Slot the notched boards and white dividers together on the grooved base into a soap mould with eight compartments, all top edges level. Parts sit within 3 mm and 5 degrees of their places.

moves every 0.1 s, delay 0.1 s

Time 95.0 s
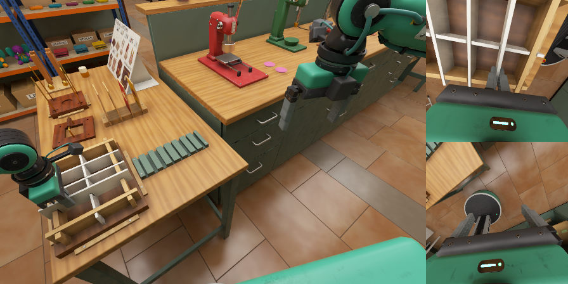C547 R555571329500600500597500524110e642530299 L404628307502600500558499419005e345565235

L500505499
L500505499
L500504499
L501504499
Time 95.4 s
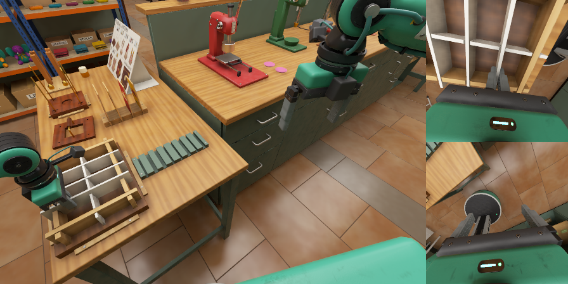C547 R555571329500600500597500524110e642530299 L404630307502600500558499419005e345566235

L501505499
L500505499
L500505499
L500503499
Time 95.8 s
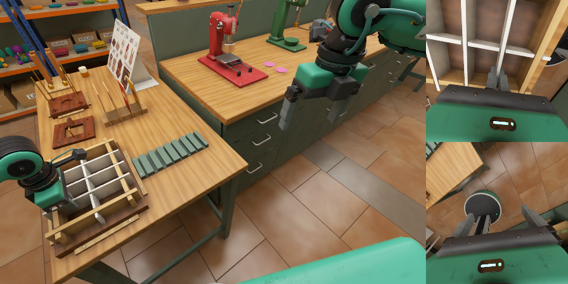C547 R555571329500600500597500524110e642530299 L404632307502600500558499419005e345567235

L501501500
hold
hold
hold
L500500499500500500540
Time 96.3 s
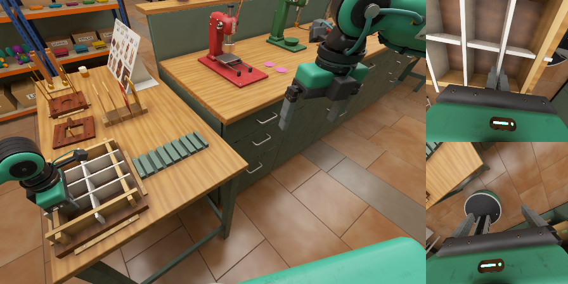C547 R555571329500600500597500524110e642530299 L404633307501600500558499419005e345567236

L500500499500500500540
L500499499500500500540
L500499499500500500533
hold
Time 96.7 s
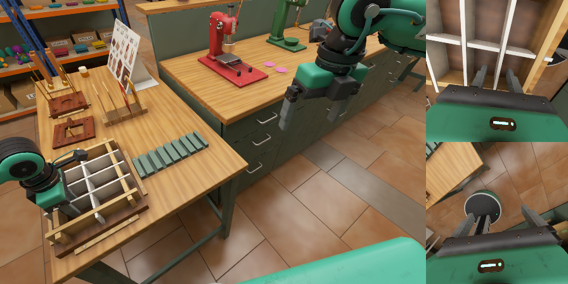C547 R555571329500600500597500524110e642530299 L404633307501600500558499419047e345567236

hold
hold
hold
L501498499
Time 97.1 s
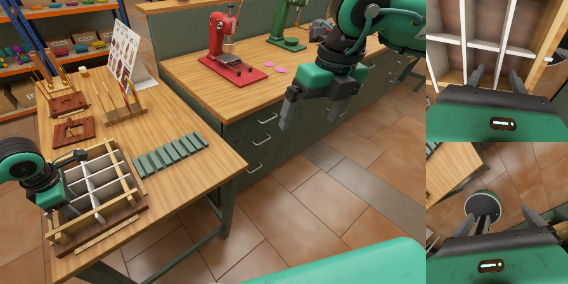C547 R555571329500600500597500524110e642530299 L404633307502600500558499419060e345567236

L501497499
L500490499
L500480499
L500467499
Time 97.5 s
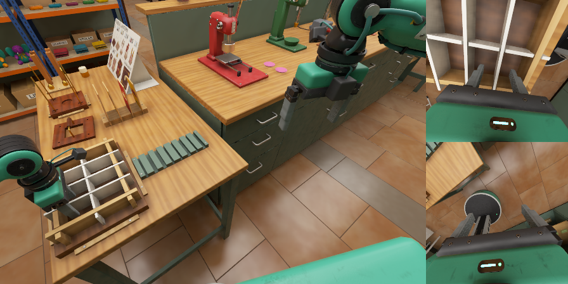C547 R555571329500600500597500524110e642530299 L404631307501600500558499419060e345567236

L501456500
L502449498
Re499501501 L504447496e500482503
L508453491
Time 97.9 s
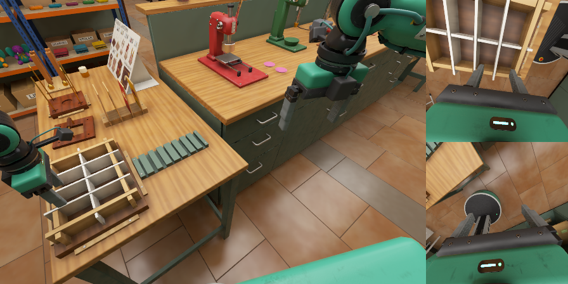C547 R555570329500600500597500524110e642530299 L405609306501600500558499419060e345560235

L515461484
L519473481
L517486482
L512495487
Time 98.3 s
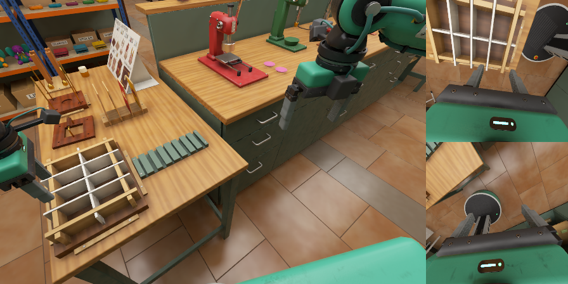C547 R555570329500600500597500524110e642529299 L410597301501600500558499419060e345556236

L506499493
L503499497
L501499499
hold
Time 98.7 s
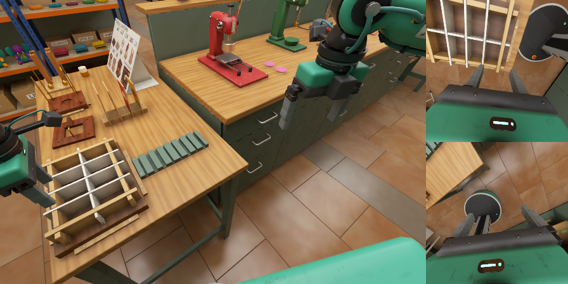C547 R555570329500600500597500524110e642529299 L413597298501600500558499419060e345555236

hold
hold
hold
hold
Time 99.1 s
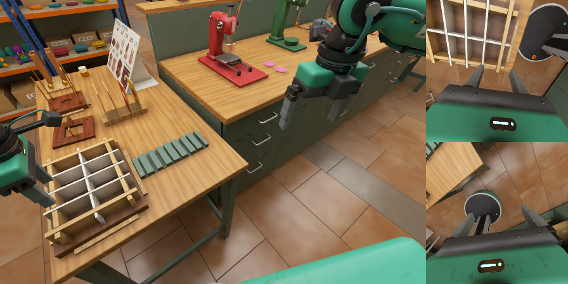C547 R555570329500600500597500524110e642529299 L413597298501600500558499419060e345555236

hold
hold
hold
hold
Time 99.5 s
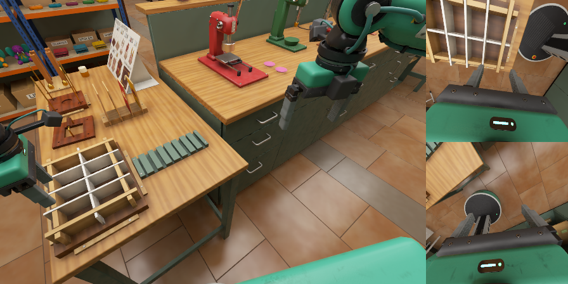C547 R555570329500600500597500524110e642529299 L413597298501600500558499419060e345555236

done
